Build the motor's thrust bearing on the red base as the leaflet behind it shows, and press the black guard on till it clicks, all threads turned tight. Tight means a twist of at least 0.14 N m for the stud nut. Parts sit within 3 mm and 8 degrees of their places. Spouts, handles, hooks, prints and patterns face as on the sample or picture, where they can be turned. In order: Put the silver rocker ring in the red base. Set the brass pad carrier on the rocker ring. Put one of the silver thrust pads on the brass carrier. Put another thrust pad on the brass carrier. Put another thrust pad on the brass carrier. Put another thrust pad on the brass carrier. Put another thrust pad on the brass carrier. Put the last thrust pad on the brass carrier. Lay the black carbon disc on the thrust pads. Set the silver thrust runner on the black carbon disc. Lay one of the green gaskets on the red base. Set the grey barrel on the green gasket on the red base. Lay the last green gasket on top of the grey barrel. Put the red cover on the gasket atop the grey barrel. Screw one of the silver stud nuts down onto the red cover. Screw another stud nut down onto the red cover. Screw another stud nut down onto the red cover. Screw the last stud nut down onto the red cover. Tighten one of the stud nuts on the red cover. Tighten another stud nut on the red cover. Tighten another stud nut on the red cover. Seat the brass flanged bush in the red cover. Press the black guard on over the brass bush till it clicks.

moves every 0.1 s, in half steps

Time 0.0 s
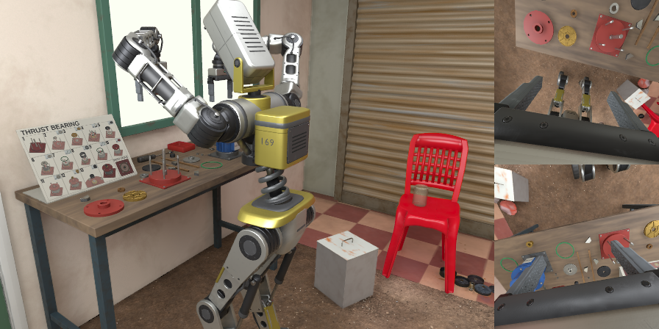C517 R473556664500600500442500418110e545501661 L415547608500600500558500582110e418505538

hold
hold
R503498503500504500500
R508496509501510501500
R516496515501516501500
R522494521501520501500
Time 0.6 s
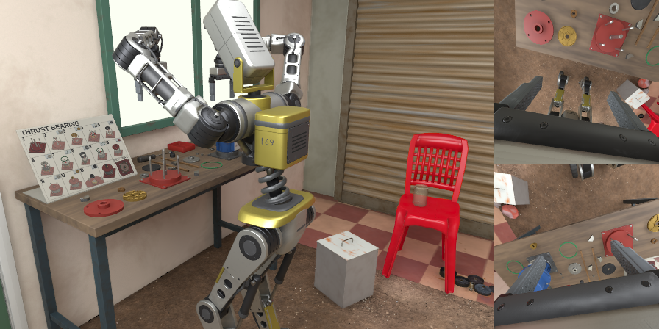C517 R475555666499600501436500423110e547501661 L415547608500600500558500582110e418505538

R526492525501526504500
R531490528501532504500
R539492532501538504500e541506492
R544494533500544506500e546508491
R548496535498548507500e550514493
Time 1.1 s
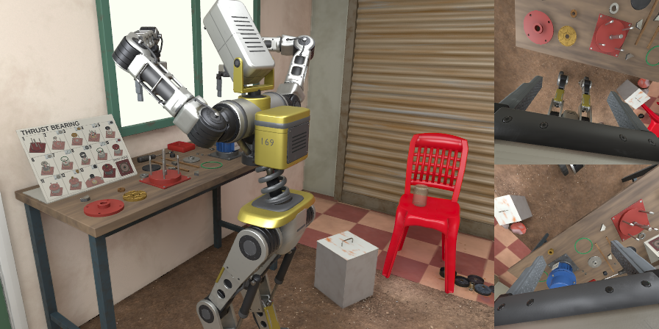C517 R485553674495600502414496450110e557503660 L415547608500600500558500582110e418505538

R551498535497552508500
R555502534494554508500
R557508530491556508500
R555514528490558507500
R551518524488560508500
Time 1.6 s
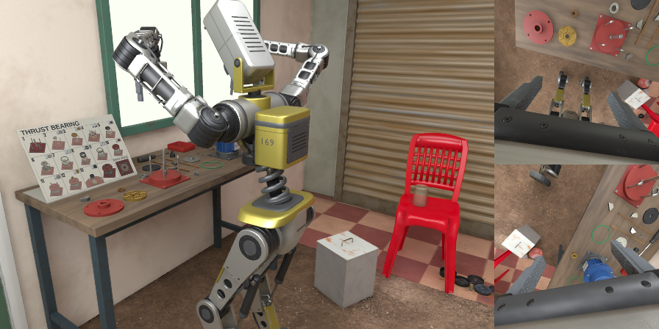C517 R499555683487599499401487500110e572512659 L415547608500600500558500582110e418505538

R547524519485560508500
R542530513481560506500e542552502
R534536507478558506500e536560508
R525542504477556504500e531564510
R514544498476554503500e521564514
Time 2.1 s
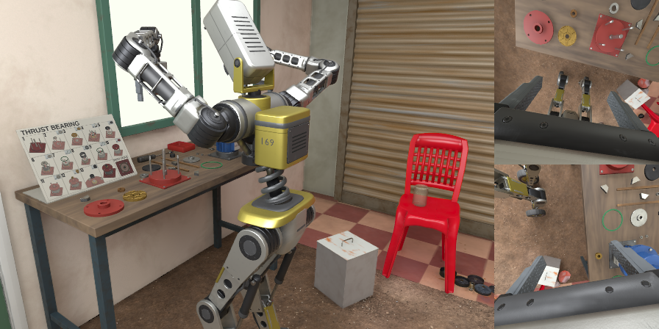C517 R509564685478597490416487553110e583527660 L415547608500600500558500582110e418505538

R505544493474552502500e512564516
R494544487475548499500e502562520
R484542485475544496500e493564525
R476538479475542493500e484558528
R469534477478538490500e476552530
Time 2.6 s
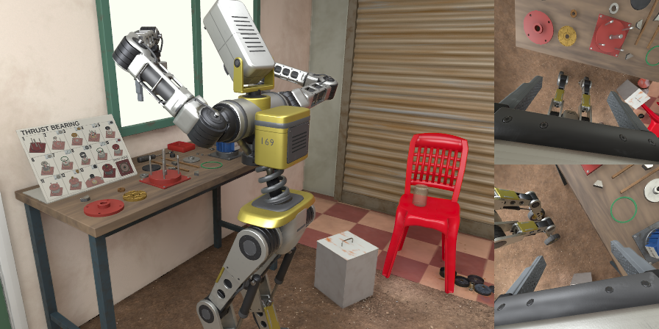C517 R505575681474594478445505584110e583543666 L415547608500600500558500582110e418505538

R463530474481534488500e470544530
R460526474484532488500e466536531
R460520471487530485500e460530528
R460514471491528484500e456524529
R459510472495528483500e453512526 Le499498499
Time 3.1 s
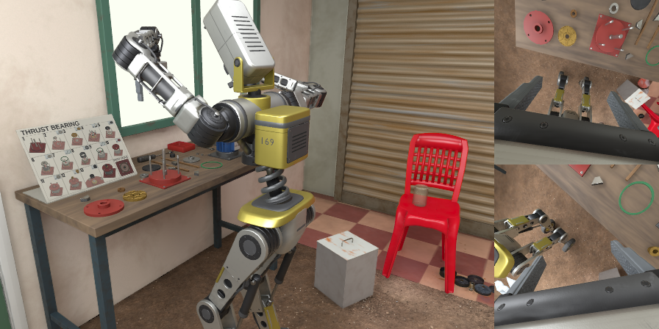C517 R494581674479594473472521594110e573553673 L415547608500600500558500582110e418505538

R462506473498526483500e454502523
R462502473502528482500e449494524 Le499500499
R466500477505526482500e452488522 Le500502500
R473498482507524483500e457484515
R477494483508522485500e460480512
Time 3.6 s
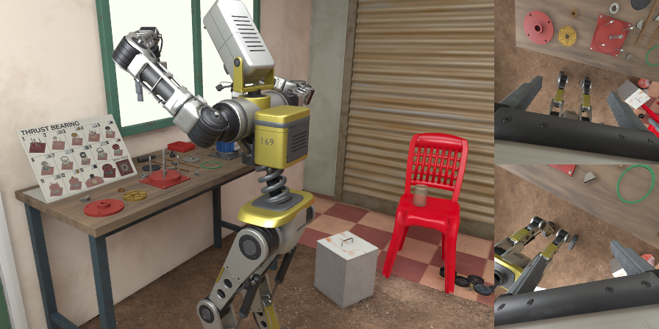C517 R486581668489597480498520598110e561551679 L415547608500600500558500582110e418505538

R481494488512522486500e466476510
R483494491513520488500e468474507
R486494494512518489500e470474506
R489494494512518492500e476476503
R492494497512516492500e481482503
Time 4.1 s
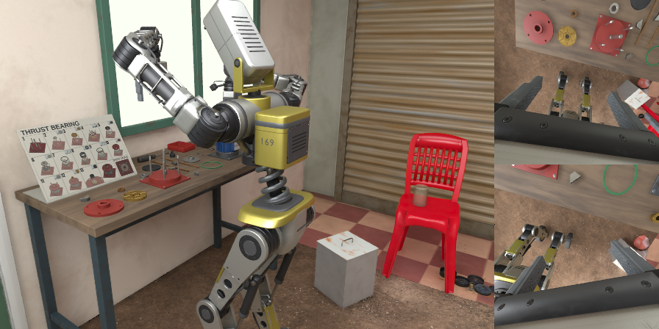C517 R482580666496600491515509598110e553545681 L415547608500600500558500582110e418505538

R493494498512514495500e484480501
R494494500509512495500
R497494500507510496500
R499496499506506497500
R499498499503504500500
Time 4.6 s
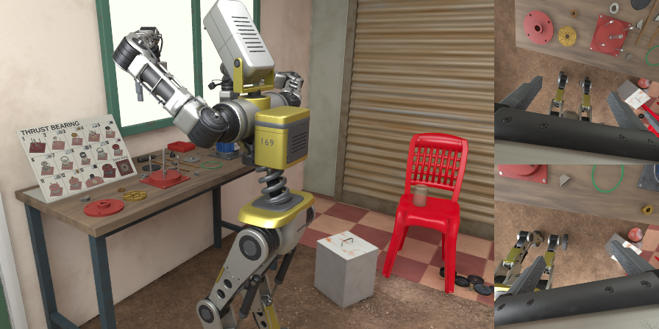C517 R481578665500600500526500597110e549541681 L415547608500600500558500582110e418506538

hold
R499500501500500500500
hold
R500500500
hold
B504500506
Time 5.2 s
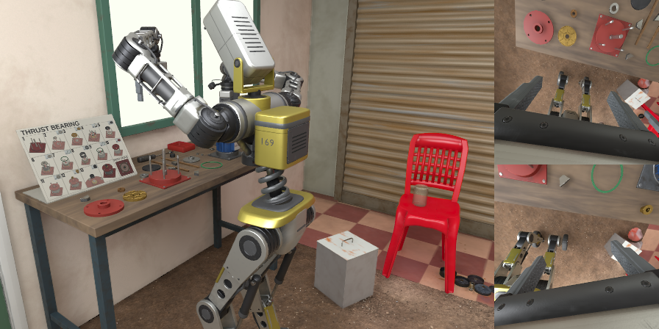C517 R481578665500600500526500597110e549541681 L415547608500600500558500582110e418506538

B513500518
B523501533
B533501547
L496502498 B541502559
R497500500 B547503567
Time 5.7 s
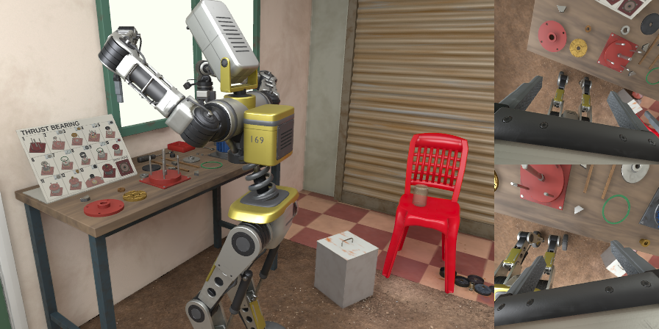C517 R451578667500600500510500599110e521541692 L395547600500600500544500590110e410506532

B550504572
L497500497 B551503574
R499500499 B549503572
B545503566
B539503556
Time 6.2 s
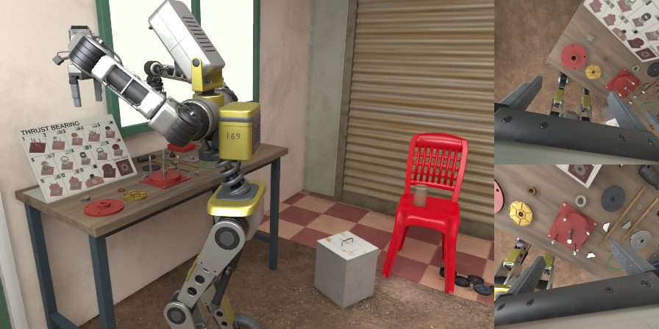C517 R401578659500600500485500599110e462541701 L364547579500600500519500598110e397506518

B531501545
L503498503 B522501532
R504500502 B511500517
R506498503 L503500503
hold
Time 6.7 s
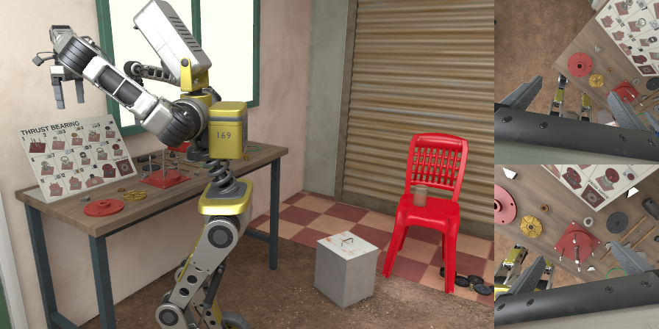C517 R387578654500600500477500597110e439541700 L356547572500600500512500599110e393506512

hold
hold
hold
hold
R500500500500498503460
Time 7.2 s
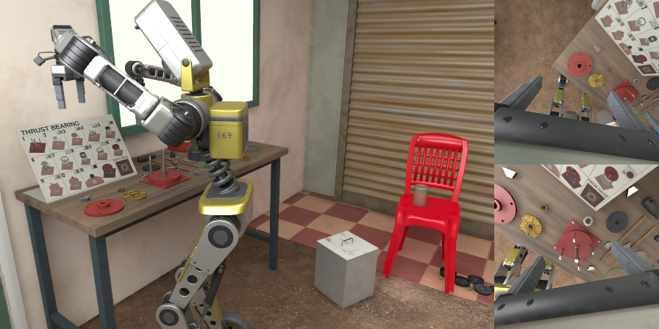C517 R387578654500600500477500597110e440541700 L356547572500600500512500599110e393506512

R497504506497484511460
R492510512492468521460
R491514517487458528483
R491518517486452532500
R491522514481450533500
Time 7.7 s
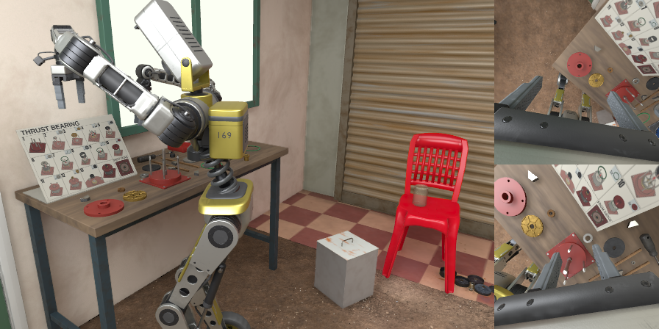C517 R385581657480597487446500584052e451547704 L356547572500600500512500599110e393506512

R491526514477448531500
R494530514474448528500
R495536512472448525500
R497544511470448524500
R499554511469448520500
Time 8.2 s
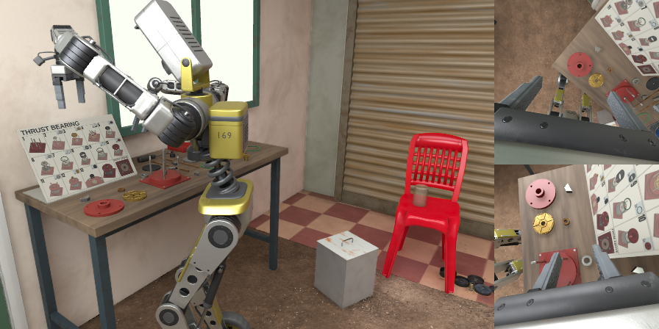C517 R384591660472583451413501550052e468553705 L356547572500600500512500599110e393506512

R501566513467448517500
R502578511465450515500
R502588511470456511500
R504594510474462507500
R504598507480470505500
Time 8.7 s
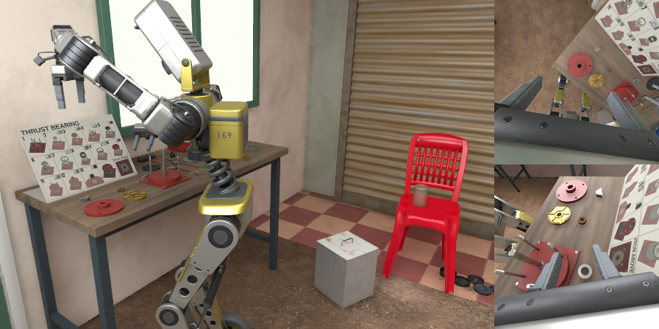C517 R384614663491563423401501512052e459556705 L356547572500600500512500599110e393506512

R504596504487480504500e437518495
R501582501494488503500
R499562501
R500538500
R501514501500500500500
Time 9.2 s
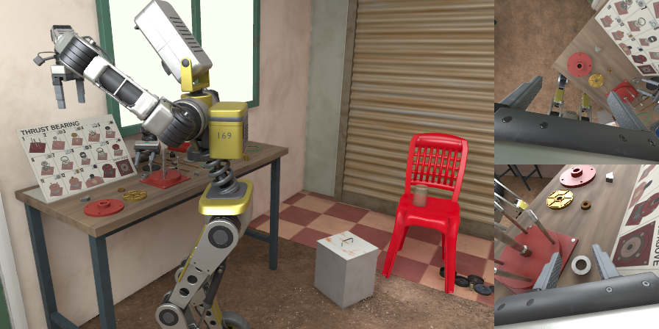C517 R384630664496559419400500505052e448560703 L356547572500600500512500599110e393506512

R500500500
hold
hold
hold
R500514500500500500493
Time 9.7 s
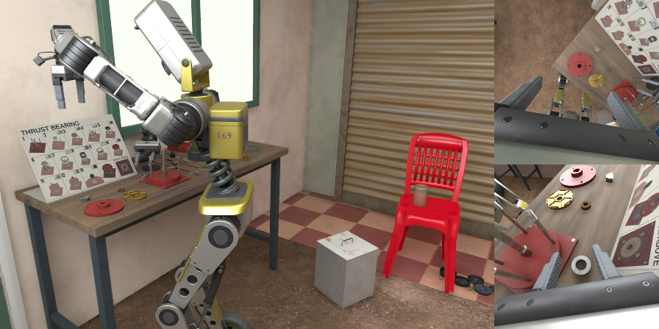C517 R384630664496559419400500505051e448560703 L356547572500600500512500599110e393506512

R500530500
R500540500
R500540500
R499532499
R500522500
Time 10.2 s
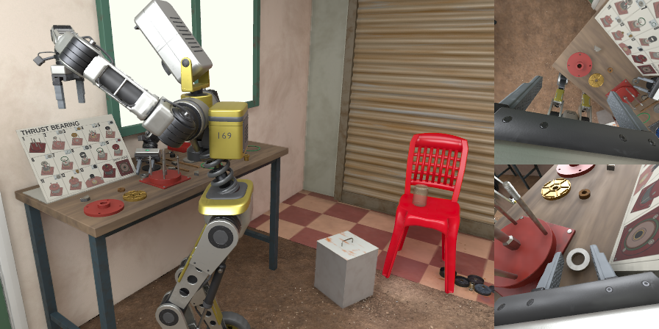C517 R384639664496559419400500505045e444564702 L356547572500600500512500599110e393506512

R500512500
hold
hold
R500500500
R500500500500500500481
hold
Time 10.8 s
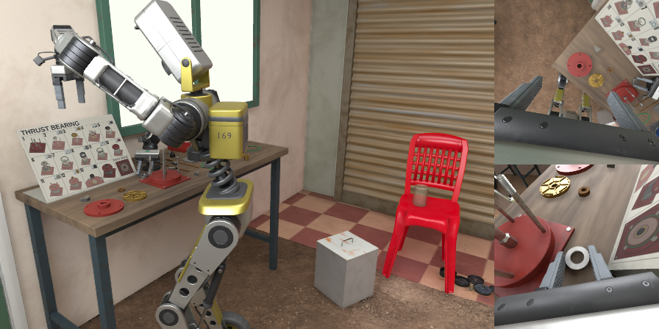C517 R384640664496559419400500505038e443564702 L356547572500600500512500599110e393506512

hold
hold
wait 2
R501468501
R501434501
R503406500500502500500
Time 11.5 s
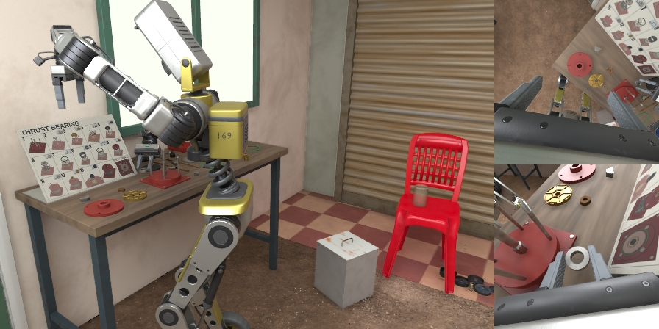C517 R385632664496559419400500505038e447562703 L356547572500600500512500599110e393506512

R507396496500506500500
R515392492500510500500
R525394489500516500500
R536406483500524500500
R548422478497532500500
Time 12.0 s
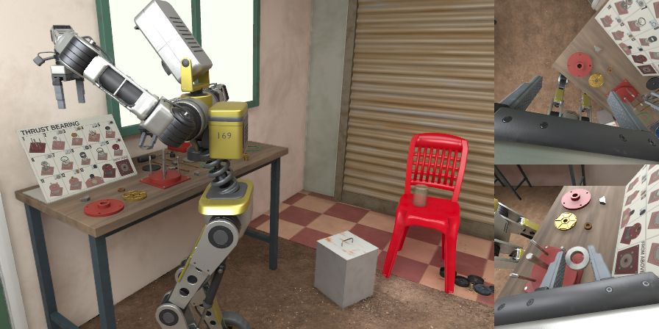C517 R391605661483560422402500520038e467555705 L356547572500600500512500599110e393506512

R555448474497536500500
R557472473499536499500e616504468
R558496475500536500500e610504460
R556510476499536501500e606498453
R549516480500532500500e587492453
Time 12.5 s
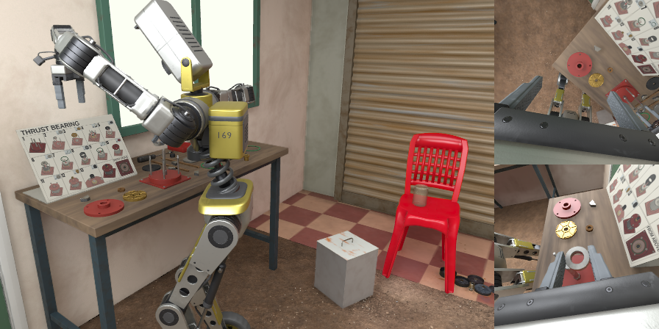C517 R406601654457559431415499552038e498555696 L356547572500600500512500599110e393506512

R539516484499524499500
R522510491499512499500
R507504499500504500500
hold
hold
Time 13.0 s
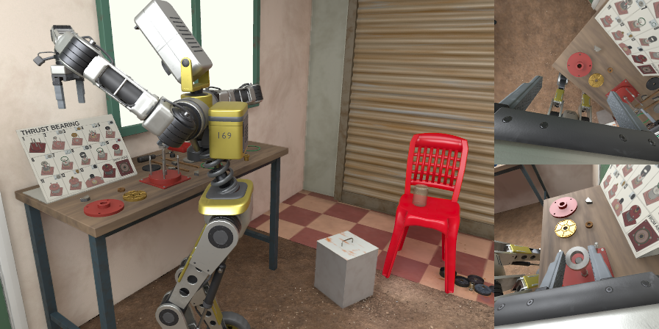C517 R410603653452559435419500559038e506554691 L356547572500600500512500599110e393506512

R499508499
R499518499
R499528499
R499536501
R500552500
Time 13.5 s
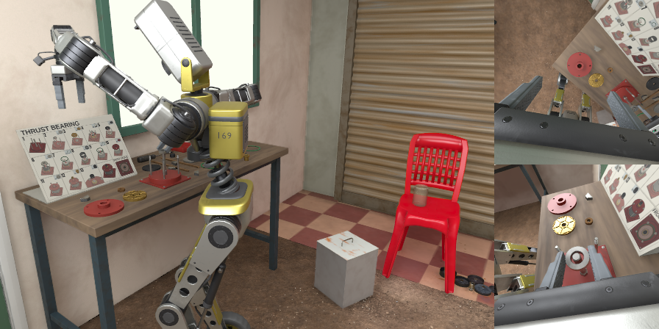C517 R409610653452559435419500559038e504554692 L356547572500600500512500599110e393506512

R500566500
R500574500
R499574501
R500570500
R501562501
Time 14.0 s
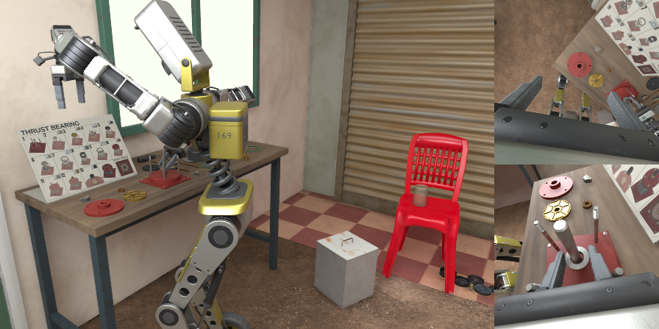C517 R409629652452559435419500559038e496557697 L356547572500600500512500599110e393506512

R501544501e470502514
R500528500e477498510
R500512500e488498505
hold
hold
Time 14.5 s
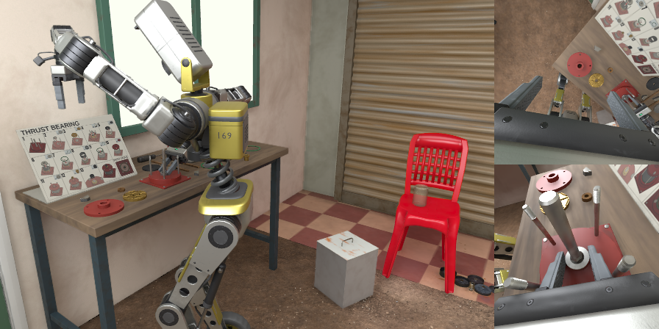C517 R409633653452558435419500559038e492557699 L356547572500600500512500599110e393506512

hold
R500500500500500500500
hold
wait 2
R500500500500500500510
R500500500500500500505
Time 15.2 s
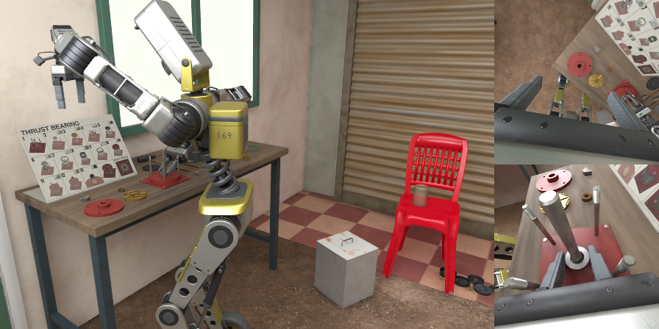C517 R409633653452558434419500559044e492558699 L356547572500600500512500599110e393506512

hold
hold
hold
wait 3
R500470500501500499500
R500436500
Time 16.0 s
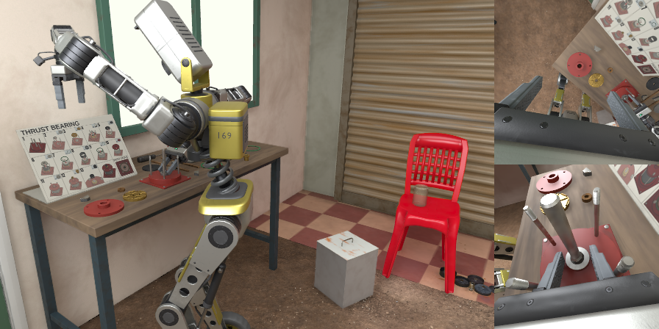C517 R409633653452558435419500559043e493556698 L356547572500600500512500599110e393506512

R501416499
R500410500
R499404496500496497500
R495404488503490497500e515488489
R489410473509478495500e485496508
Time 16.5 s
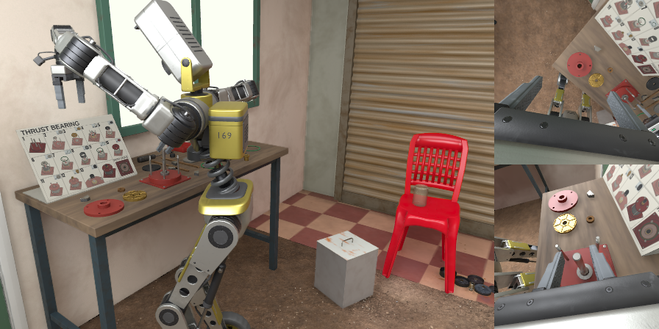C517 R409607652455561434417500556043e502550694 L356547572500600500512500599110e393506512

R484422458515464492500e446502530
R479462444522450488500e397512550
R474502435526442490500
R471532432529438493500
R469546433530438494500
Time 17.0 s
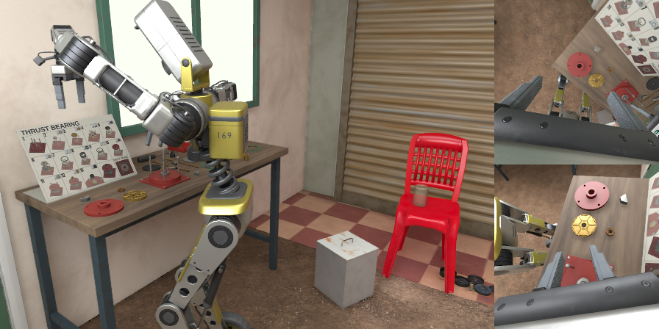C517 R404600637491577437401500515043e473553704 L356547572500600500512500599110e393506512

R469554436531438499500
R468556437531438504500
R468558437531436507500
R465560437529438511500
R462562437529438514500
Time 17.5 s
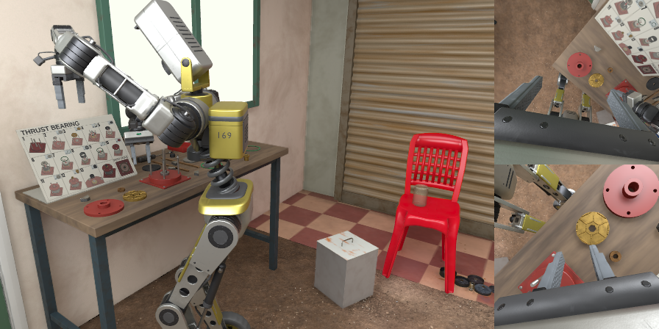C517 R395615621517592464409501458043e430561697 L356547572500600500512500599110e393506512

R462560440526440517500e382518420
R467552449520448517500e410512427
R475538460513462515500e440506446
R487520480508480509500
R495506494
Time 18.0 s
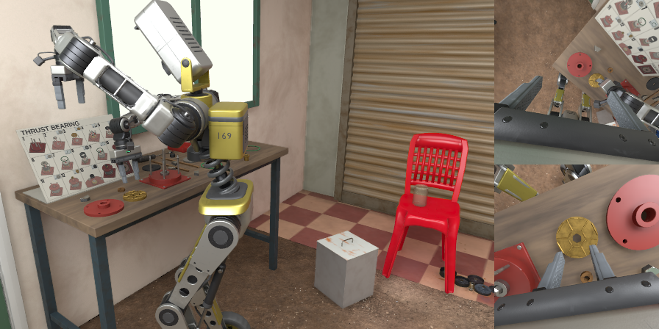C517 R387627609515598488433501426043e409564681 L356547572500600500512500599110e393506512

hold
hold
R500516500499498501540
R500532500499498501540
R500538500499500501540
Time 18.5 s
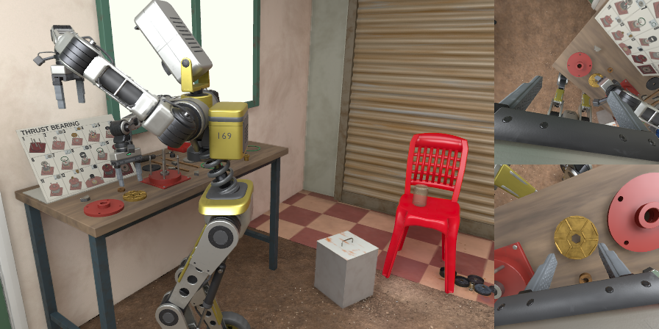C517 R387631609514598488434500425084e409566681 L356547572500600500512500599110e393506512

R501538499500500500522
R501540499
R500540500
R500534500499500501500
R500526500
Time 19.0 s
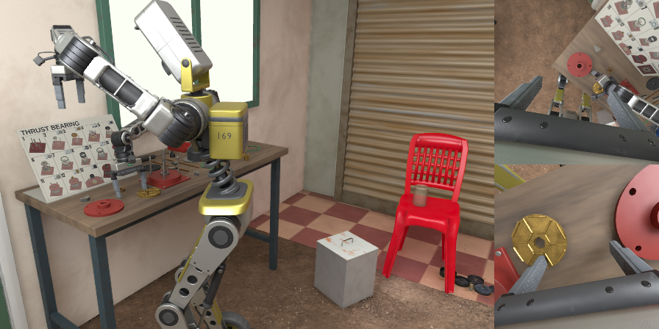C517 R387640609514598487434500425106e409571680 L356547572500600500512500599110e393506512

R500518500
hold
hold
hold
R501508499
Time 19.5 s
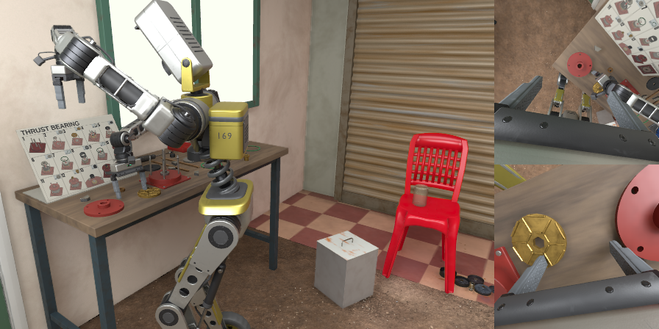C517 R387641609516598489434502425106e408571679 L356547572500600500512500599110e393506512

R500498500
R497482497493502504500
R497464497493502504500
R500458497496500504500
R500464500496500504500
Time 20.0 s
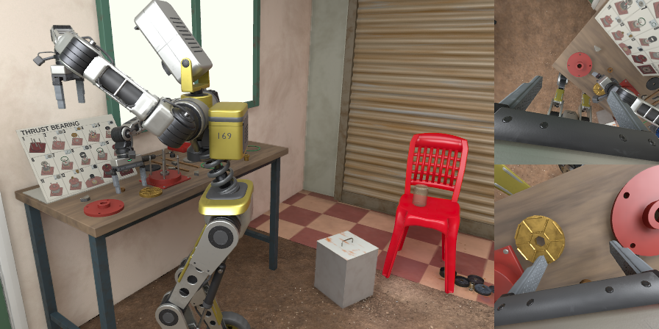C517 R387635609514598486433499425106e410568681 L356547572500600500512500599110e393506512

R500480500
hold
hold
hold
R508500503501478499500
R519500507501454499500
